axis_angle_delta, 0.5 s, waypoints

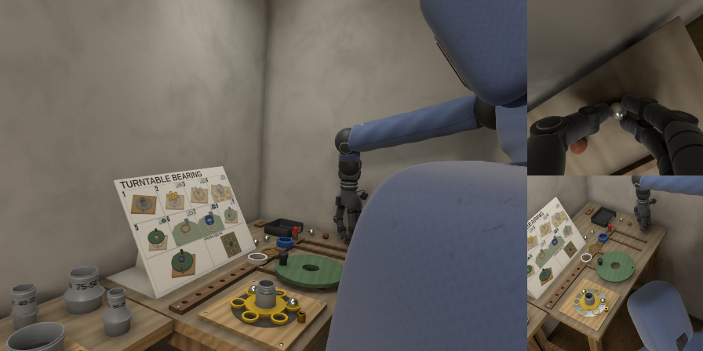R 907 -344 25, 5 -7 -100, -100 -8 -4, 13, tips 0 -18 176, 15 18 178, -15 18 178. Base. Camera -158 345 417, 94 -32 -15, -32 -95 4

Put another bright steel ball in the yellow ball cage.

position: -1.5 1.6 5.0; rotation: 0.04 0.01 1.00 2.5; gripper: 0.0; thumb: 0.0 0.9 -0.3; index: 0.0 -0.8 -0.3; middle: 0.0 -0.7 -0.2
base: 0.0 0.0 0.0
